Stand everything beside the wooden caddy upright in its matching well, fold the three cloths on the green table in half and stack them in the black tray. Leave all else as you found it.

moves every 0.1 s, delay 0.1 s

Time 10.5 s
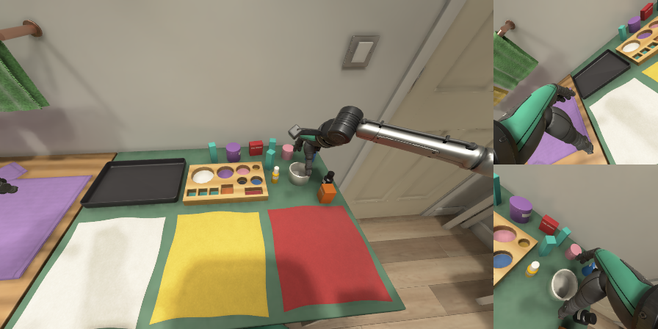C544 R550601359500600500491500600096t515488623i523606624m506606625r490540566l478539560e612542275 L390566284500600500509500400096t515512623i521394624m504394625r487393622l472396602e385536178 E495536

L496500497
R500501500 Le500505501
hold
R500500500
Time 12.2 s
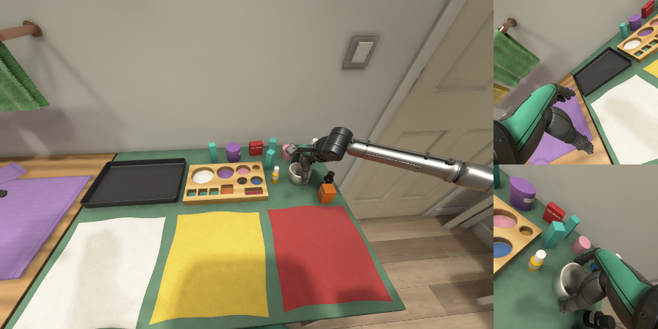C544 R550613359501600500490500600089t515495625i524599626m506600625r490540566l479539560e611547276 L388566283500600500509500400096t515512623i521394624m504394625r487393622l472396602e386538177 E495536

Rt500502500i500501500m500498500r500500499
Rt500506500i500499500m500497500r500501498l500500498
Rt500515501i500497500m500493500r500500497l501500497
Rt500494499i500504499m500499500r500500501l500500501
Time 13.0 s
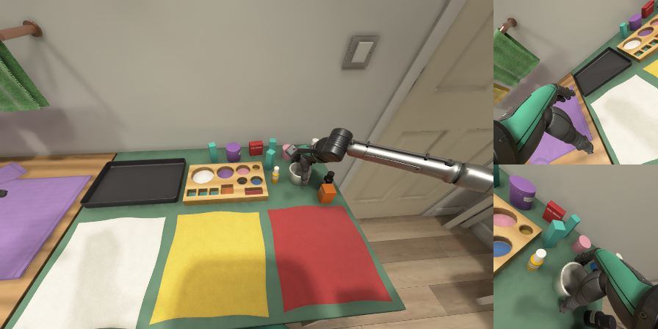C544 R550614359501600500490500600088t515494625i523602625m506591626r490540566l478539560e611547275 L388566283500600500509500400096t515512623i521394624m504394625r487393622l472396602e386538177 E495536

Rt500506502i500497501m500498500r500500499l500500499
Rt500513503i500494502m500494500r500500497l501500497
Rt500518503i500491502m500491499
Rt500514502m500492499r500500497l501501497
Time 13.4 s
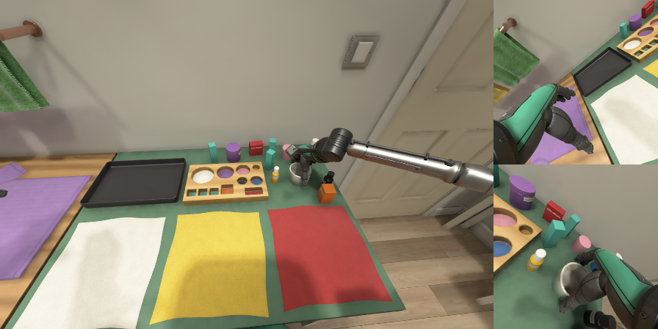C544 R550614359501600500490500600082t515498626i523601626m506590625r490540565l478539559e611547275 L388566283500600500509500400096t515512623i521394624m504394625r487393622l472396602e386538177 E495536

Rt500511501m500492499r500500497l501501497
Rt499508500i500499500m500491499
Ri500499500m500490499r500500497l500500498
Rt499508500r500500497l500500498
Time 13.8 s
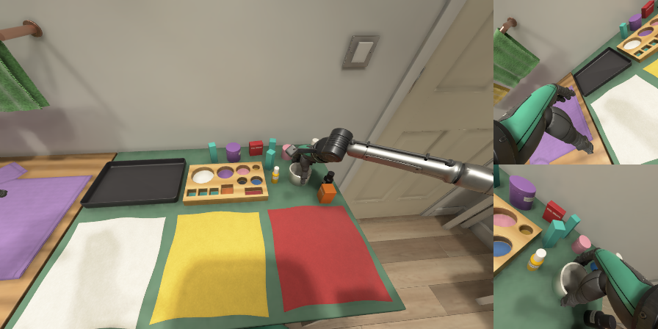C544 R550614359501600500490500600072t516504627i523593627m506589625r490540561l479540555e611547275 L388566283500600500509500400096t515512623i521394624m504394625r487393622l472396602e386538177 E495536

Ri500499500m500490499l500500498
Rt500509500i500499500m500490499r500501497l500501498
Ri500499500
Rt499509500i500499500
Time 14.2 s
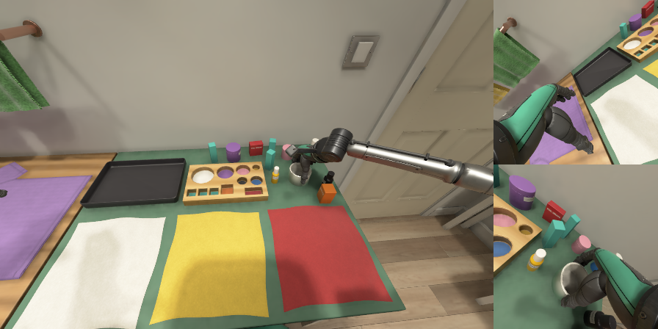C544 R550614359501600500490500600071t516504626i523592627m506588625r490541557l479540552e611547275 L388566283500600500509500400096t515512623i521394624m504394625r487393622l472396602e386538177 E495536

R500497500m500489499r499501499l500501499
R500494500t499510500i500499500
R500490500r499501499
R500487500
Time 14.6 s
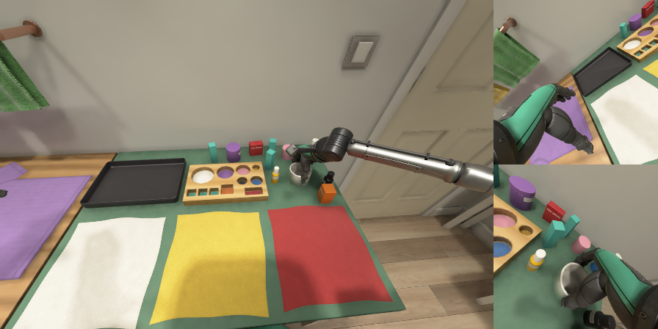C544 R550613359501600500490500600071t515503626i523591627m506588625r490542556l478541551e611546275 L388566283500600500509500400096t515512623i521394624m504394625r487393622l472396602e386538177 E495536

R500484500e502491500
R500481499
R500480500
R500481500499500501500
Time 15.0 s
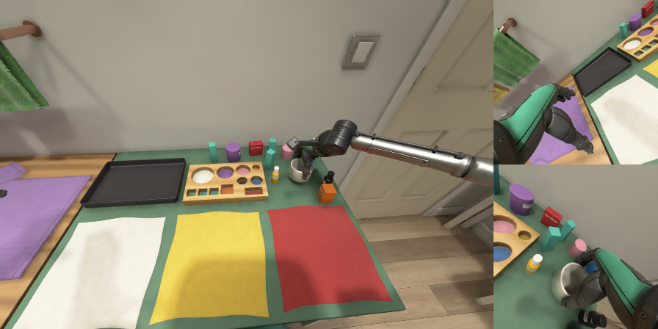C544 R550607359501600500490500600070t515504626i523590627m506588625r490542556l478541551e612544275 L388566283500600500509500400096t515512623i521394624m504394625r487393622l472396602e386538177 E495536

R500485500
R500489500
R500492500
R500495500
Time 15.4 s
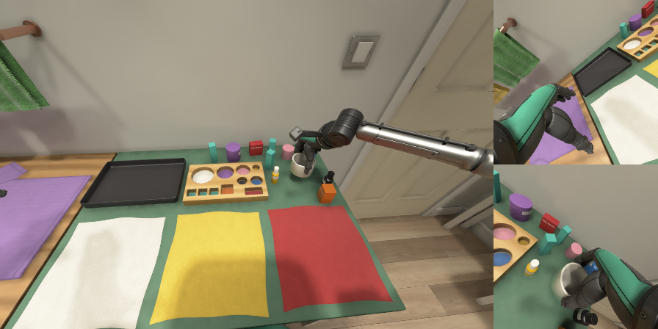C544 R550601359500600499490501600070t515504626i523590627m506588625r490542556l478541551e612542275 L388566283500600500509500400096t515512623i521394624m504394625r487393622l472396602e386538177 E495536

hold
hold
R500497500
R500494500
